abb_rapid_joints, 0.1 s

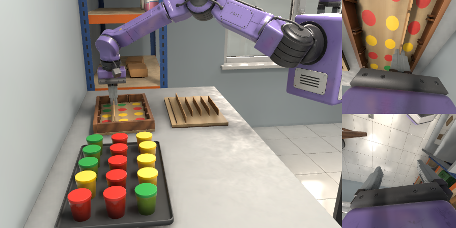R joints 169 -20 -41 109 50 -91 -19, 383 -398 301, 0 0 -100, 0 100 0, 94. L joints 121 23 -37 60 48 -72 -53, 531 597 67, 7 -3 -100, 37 93 0, 2. Torso joints 675. Base. Camera -525 1014 425, 79 -50 -35, -53 -85 -1
T_ROB_R: MoveAbsJ [169.2,-19.7,-41.5,109.5,49.6,-91.2,-19.0], vmax, fine, tool0;
T_ROB_R: g_MoveTo 94.0;
T_ROB_L: MoveAbsJ [120.9,22.9,-37.0,59.8,48.4,-72.3,-53.4], vmax, fine, tool0;
T_ROB_L: g_MoveTo 1.8;
Set_torso [675.4];
Set_base [0.0,0.0,0.0];

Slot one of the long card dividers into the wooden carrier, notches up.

T_ROB_L: MoveAbsJ [120.5,23.0,-36.9,60.4,48.2,-71.3,-54.1], vmax, fine, tool0;
T_ROB_L: g_MoveTo 0.1;
Set_base [0.2,0.0,0.0];
